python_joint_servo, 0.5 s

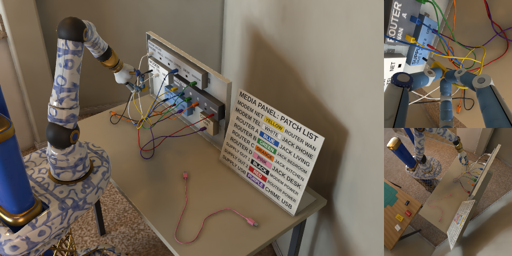R joints -12 19 18 117 -58 38 -86, 536 119 1029, 50 -24 -83, -78 31 -55, 5, tips 0 -19 146, 6 0 143, -7 0 142. Torso joints 571. Base. Camera -569 -1078 2030, 62 50 -60, 63 -78 0
arm.servo_j([-0.206, 0.326, 0.306, 2.038, -1.010, 0.671, -1.494])
arm.gripper.move(0.005)
arm.move_thumb(0.000, -0.019, 0.146)
arm.move_index(0.006, 0.000, 0.143)
arm.move_middle(-0.007, 0.000, 0.142)
torso.move(0.571)
base.move(0.000, 0.000, 0.000)

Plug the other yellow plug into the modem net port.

arm.servo_j([-0.244, 0.656, 0.301, 1.656, -1.108, 0.641, -1.648])
arm.move_thumb(0.000, -0.018, 0.146)
arm.move_index(-0.006, -0.002, 0.136)
arm.move_middle(0.006, -0.003, 0.135)
